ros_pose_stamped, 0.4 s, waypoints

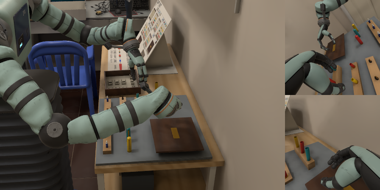R 551 -168 87, -27 59 -76, 91 42 0, 31, tips 13 18 105, 20 61 105, 5 61 106. L 476 9 122, 3 -9 -100, -50 86 -9, 36, tips 13 -15 104, 20 -64 105, 6 -64 105. Base. Camera 391 -1082 661, 8 87 -48, 100 -9 0
right_pose: {position: {x: 0.5512, y: -0.1680, z: 0.0869}, orientation: {x: -0.507, y: -0.791, z: -0.187, w: 0.288}}
right_gripper: {position: 0.0307}
right_thumb: {thumb_x: 0.0125, thumb_y: 0.0176, thumb_z: 0.1046}
right_index: {index_x: 0.0197, index_y: 0.0608, index_z: 0.1051}
right_middle: {middle_x: 0.0053, middle_y: 0.0611, middle_z: 0.1055}
left_pose: {position: {x: 0.4759, y: 0.0088, z: 0.1223}, orientation: {x: -0.257, y: 0.965, z: -0.045, w: 0.002}}
left_gripper: {position: 0.0362}
left_thumb: {thumb_x: 0.0129, thumb_y: -0.0153, thumb_z: 0.1041}
left_index: {index_x: 0.0198, index_y: -0.0641, index_z: 0.1050}
left_middle: {middle_x: 0.0055, middle_y: -0.0641, middle_z: 0.1051}
base: {forward: 0.0000, left: 0.0000, turn_left: 0.000}

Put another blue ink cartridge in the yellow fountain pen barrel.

right_pose: {position: {x: 0.5510, y: -0.1676, z: 0.0870}, orientation: {x: -0.508, y: -0.791, z: -0.186, w: 0.287}}
right_gripper: {position: 0.0308}
right_thumb: {thumb_x: 0.0130, thumb_y: 0.0173, thumb_z: 0.1043}
right_index: {index_x: 0.0197, index_y: 0.0615, index_z: 0.1053}
right_middle: {middle_x: 0.0053, middle_y: 0.0611, middle_z: 0.1056}
left_pose: {position: {x: 0.3727, y: 0.0267, z: 0.0705}, orientation: {x: -0.251, y: 0.968, z: -0.008, w: -0.004}}
left_gripper: {position: 0.0361}
left_thumb: {thumb_x: 0.0130, thumb_y: -0.0154, thumb_z: 0.1041}
left_index: {index_x: 0.0198, index_y: -0.0639, index_z: 0.1050}
left_middle: {middle_x: 0.0057, middle_y: -0.0642, middle_z: 0.1052}
